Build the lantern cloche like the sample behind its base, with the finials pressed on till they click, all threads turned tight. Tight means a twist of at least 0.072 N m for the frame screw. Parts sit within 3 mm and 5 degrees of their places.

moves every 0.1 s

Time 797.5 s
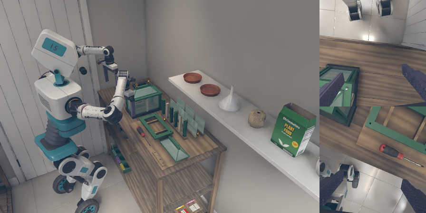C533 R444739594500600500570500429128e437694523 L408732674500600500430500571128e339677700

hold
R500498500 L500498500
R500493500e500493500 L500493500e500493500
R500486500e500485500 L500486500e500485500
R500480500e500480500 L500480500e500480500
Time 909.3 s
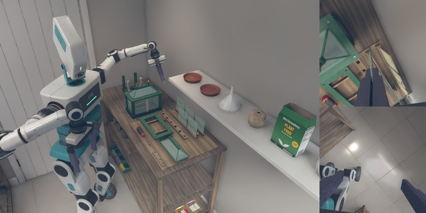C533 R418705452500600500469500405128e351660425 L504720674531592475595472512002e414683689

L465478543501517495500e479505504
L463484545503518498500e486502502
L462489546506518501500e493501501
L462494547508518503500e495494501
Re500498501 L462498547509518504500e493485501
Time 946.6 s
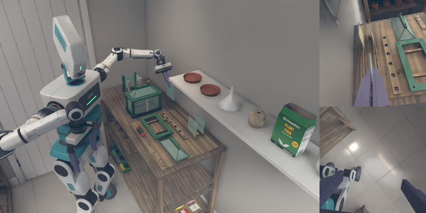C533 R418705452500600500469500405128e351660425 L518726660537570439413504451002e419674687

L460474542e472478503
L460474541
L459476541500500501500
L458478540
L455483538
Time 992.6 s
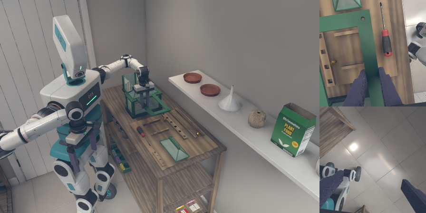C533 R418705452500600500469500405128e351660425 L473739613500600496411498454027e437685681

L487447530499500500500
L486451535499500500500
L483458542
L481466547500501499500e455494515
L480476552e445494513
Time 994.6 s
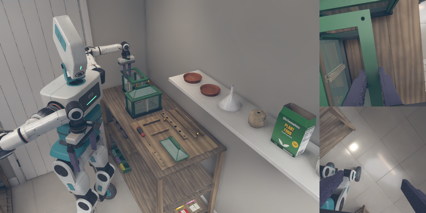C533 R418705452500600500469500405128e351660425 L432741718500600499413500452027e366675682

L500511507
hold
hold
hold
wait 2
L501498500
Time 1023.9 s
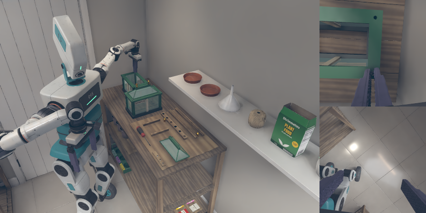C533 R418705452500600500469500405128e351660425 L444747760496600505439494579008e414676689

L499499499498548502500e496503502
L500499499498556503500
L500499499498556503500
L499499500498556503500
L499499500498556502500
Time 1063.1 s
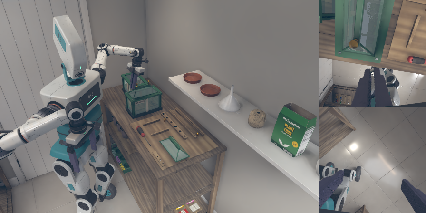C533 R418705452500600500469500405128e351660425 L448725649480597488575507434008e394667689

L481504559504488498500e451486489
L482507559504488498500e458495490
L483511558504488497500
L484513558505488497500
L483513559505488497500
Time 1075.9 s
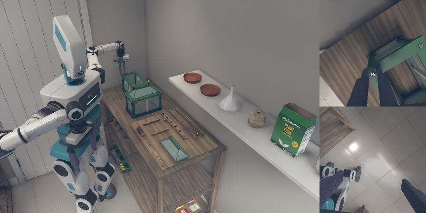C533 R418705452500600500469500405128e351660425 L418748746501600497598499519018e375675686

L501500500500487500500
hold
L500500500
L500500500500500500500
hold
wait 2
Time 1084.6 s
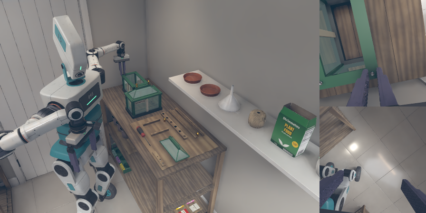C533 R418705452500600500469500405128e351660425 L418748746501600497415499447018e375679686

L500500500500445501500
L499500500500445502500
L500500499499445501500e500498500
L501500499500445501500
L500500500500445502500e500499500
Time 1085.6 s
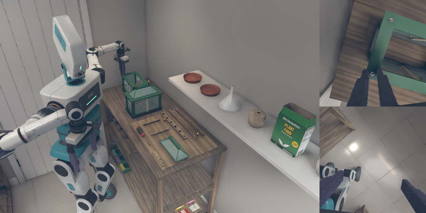C533 R418705452500600500469500405128e351660425 L418748746501600497588497452018e375676686

L501500500500445502500e500499500
L501500500500446502500
L500500500500451501482
L499500500500469501500
L500500500500487500500
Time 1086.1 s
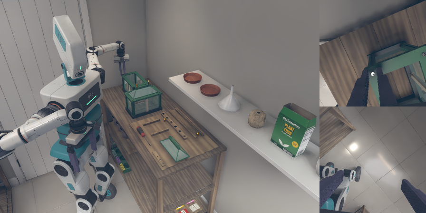C533 R418705452500600500469500405128e351660425 L418748746501600497596500529014e375675686

hold
L500500500
hold
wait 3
L500500500500523500500
L500500500500546499500
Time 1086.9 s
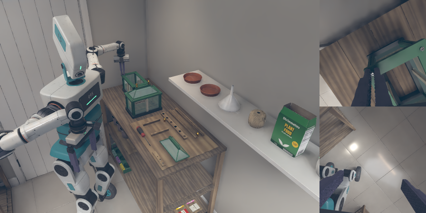C533 R418705452500600500469500405128e351660425 L418748746501600497600499507008e375675686

L500500500500554498500e499507500
L500500500501555498500
L500500500501555498500
L500500500500555498500
L500500500500555499500e501506501
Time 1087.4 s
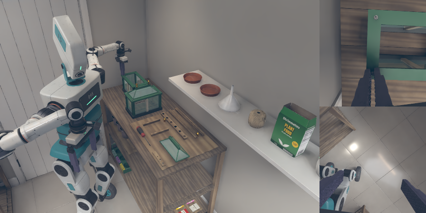C533 R418705452500600500469500405128e351660425 L418748746501600497556497417008e375676686

L500500500500556499500
L500500500500556498500
L500500500500555498500
L500500500500555498500e500504500
L500500500500555498500
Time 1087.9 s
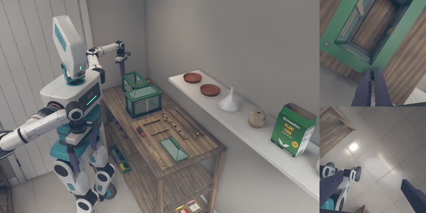C533 R418705452500600500469500405128e351660425 L418748746501600497456498410008e375678686

L500500500500555499500
L500500500500555499500
L500500500500555499500e500505500
L500500500500555498500
L500500500500554498500
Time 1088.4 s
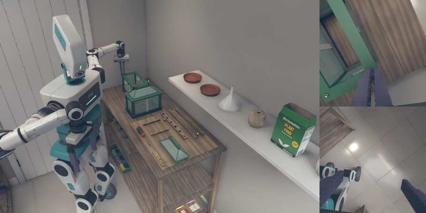C533 R418705452500600500469500405128e351659425 L418748746501600497400501492008e375680686

L500500500500549499510
L500500500500532499500
L500500500500513500500
L500500500500503500500
L500500500
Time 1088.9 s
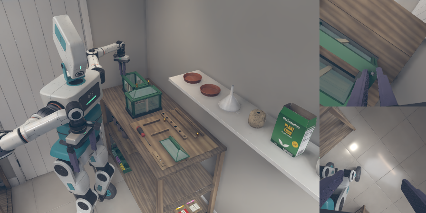C533 R418705452500600500469500405128e351660425 L418748746500600497405501531018e375679686

hold
hold
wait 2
L500500500500477500500e499504500
L499500500500454501500
L499500500500446502500
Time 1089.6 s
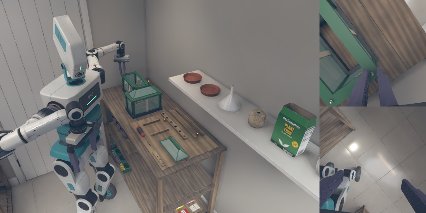C533 R418705452500600500469500405128e351660425 L418748746500600497401500487018e375680686

L500500500499445502500
L500500500499445501500e501499500
L500500500500445501500
L499500500500444502500e498501499
L500500500500444501500
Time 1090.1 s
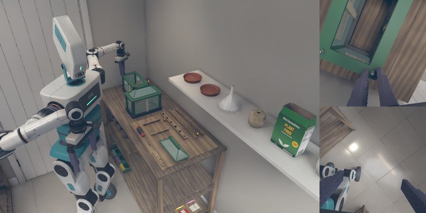C533 R418705452500600500469500405128e351660425 L418748746501600497462497408018e375679686

L500500499500445501500
L500500499499445501500
L501500500499445501500e501498500
L501500500499445502500
L500500500500445502500e500497500
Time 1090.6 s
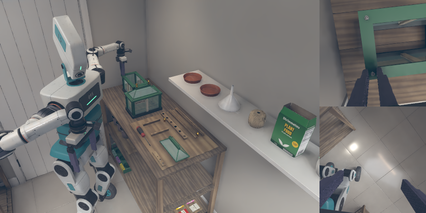C533 R418705452500600500469500405128e351660425 L418748746501600497560497420018e375677686

L500500500500445502500
L500500500500445501500e499498500
L501500500500445501500
L500500500500446501500
L500500500499451501482e501497500
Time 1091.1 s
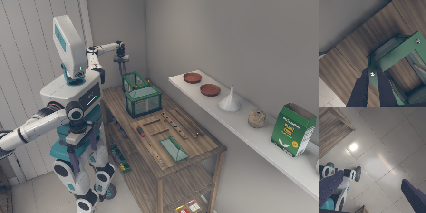C533 R418705452500600500469500405128e351660425 L418748746502600497599499510018e375675686

L500500500499469501500
L501500500500487501500
hold
hold
hold
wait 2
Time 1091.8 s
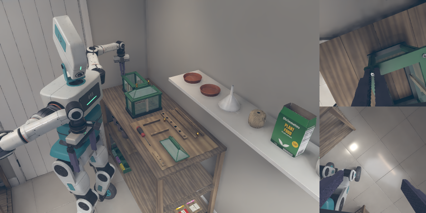C533 R418705452500600500469500405128e351660425 L418748746501600497595500530008e375674686

L500500500500523499500
L500500500500546498500e498507500
L499500500501554498500
L499500500501555499500
L500500500501555499500
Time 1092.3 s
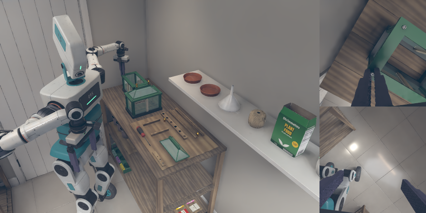C533 R418705452500600500469500405128e351660425 L418748746501600497590498456008e374676686

L500500500500555499500e502504501
L500500500500555498500
L500500500500555498500
L499500500500555498500e500504501
L499500500500555499500
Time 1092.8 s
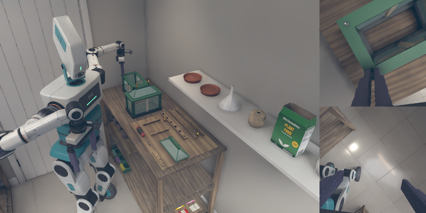C533 R418705452500600500469500405128e351660425 L418748746501600497508497400008e374678686

L499500500500556499500
L500500500500556499500e502503501
L500500500500555498500
L500500500500555498500
L500500501500555499500e502502501
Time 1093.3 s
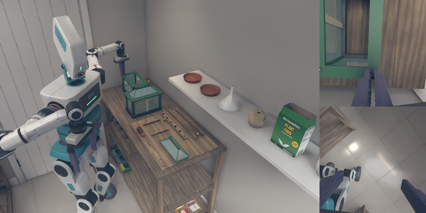C533 R418705452500600500469500405128e351660425 L418748746501600497417500444008e374679686

L500500501500555499500
L500500500500554499500
L500500500500549499510e500504500
L500500500500532499500
L500500500500513499500
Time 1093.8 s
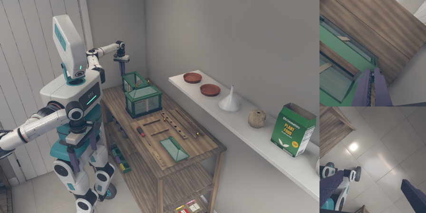C533 R418705452500600500469500405128e351659425 L418748746500600497404501528008e375680686

hold
L500500500500501500500
hold
hold
hold
hold
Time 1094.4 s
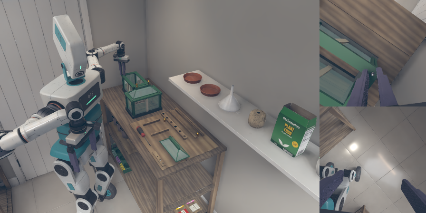C533 R418705452500600500469500405128e351660425 L418748746501600498405501531018e374680686

L500500500499476501500
L500500500499453501500
L500500500500446501500
L499500500500445502500e499500499
L500500499499445502500
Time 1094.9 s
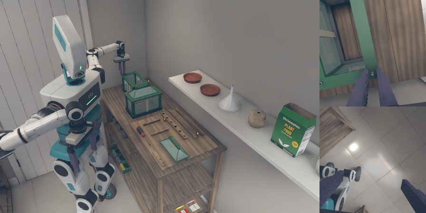C533 R418705451500600500469500405128e351660425 L418748746500600497415499448018e375679686

L500500500499445501500
L500500500500445501500e498498499
L499500500500444502500
L500500499500445502500e499501500
L501500499500445501500
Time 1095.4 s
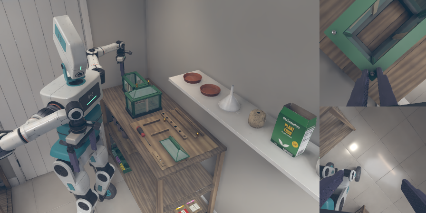C533 R418705452500600500469500405128e351660425 L418748746501600497502497400018e375678686

L500500500500445501500
L500500500499445501500
L501500500499445501500
L500500500500445502500e500498500
L501500500500445502500
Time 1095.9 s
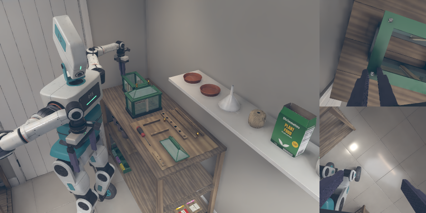C533 R418705452500600500469500405128e351660425 L418748746501600497587498452018e375676686

L501500500500445501500
L500500500500446501500e499498500
L500500500499451501482
L501500500499468501500
L500500500500487501500
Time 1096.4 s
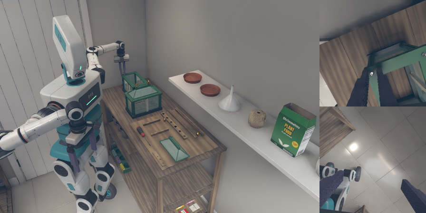C533 R418705452500600500469500405128e351660425 L418748746501600497596500529010e375675686

hold
hold
L500500500500500500500
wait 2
L500500500500523499500
L499500500500546499500
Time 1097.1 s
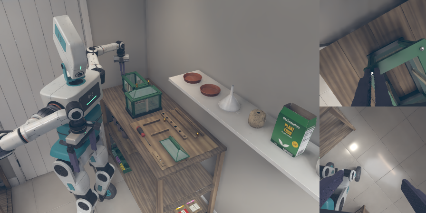C533 R418705452500600500469500405128e351660425 L418748746501600497600499507008e375675686

L499500500501554499500e498506500
L500500500501555498500
L500500500500556498500
L500500500500555498500
L500500500500555498500e500504500
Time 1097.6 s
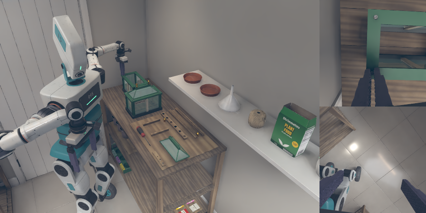C533 R418705452500600500469500405128e351660425 L418748746501600497556497417008e375677686

L500500500500555498500
L500500500500555499500
L500500500501556499500e499505500
L500500501500556498500
L500500501500555498500
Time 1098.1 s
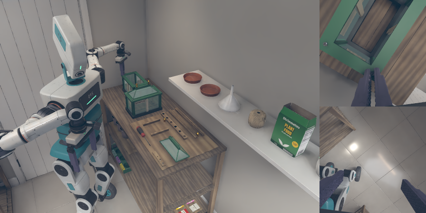C533 R418705452500600500469500405128e351660425 L418748746501600497456498410008e375679686

L500500500500555498500
L500500500500555499500e501502500
L500500500500555499500
L500500500500555499500
L500500501500554498500e500503500
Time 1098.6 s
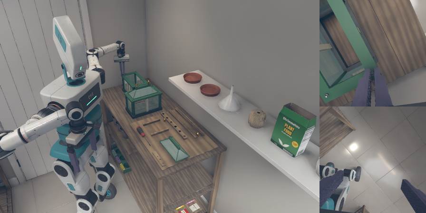C533 R418705452500600500469500405128e351660425 L418748746500600497400500492008e375679686

L500500500500549498510
L500500500500532499500
L500500500501513500500
L500500500500503500500
hold
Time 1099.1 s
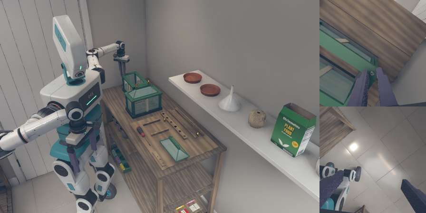C533 R418705452500600500469500405128e351660425 L418748746501600497405501531018e375680686

L500500500500500500500
hold
hold
hold
L500500500500477501500
L500500500499454501500e501500500
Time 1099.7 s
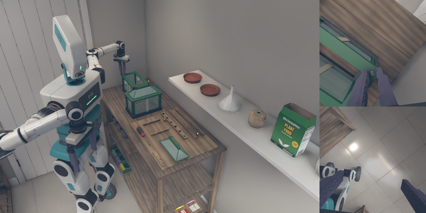C533 R418705452500600500469500405128e351660425 L418748746500600497402501518018e375679686

L500500500499446501500
L500500500500445501500e499500500
L500500500500445502500
L499500499499445501500
L500500499499445501500e499501500
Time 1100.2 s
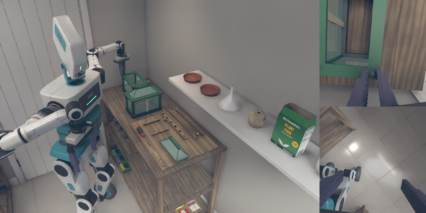C533 R418705452500600500469500405128e351660425 L418748746501600497434498425018e375678686

L500500500500445502500
L500500500500446502500
L500500499500446501500
L500500500500445501500e498500499
L500500500499445501500
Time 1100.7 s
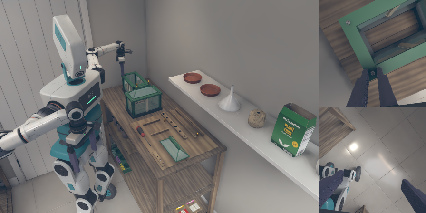C533 R418705452500600500469500405128e351660425 L418748746501600497531497405018e374678686

L501500500499445501500
L501500500500445502500
L500500499500445502500e499499500
L501500500500446501500
L501500501499447501500
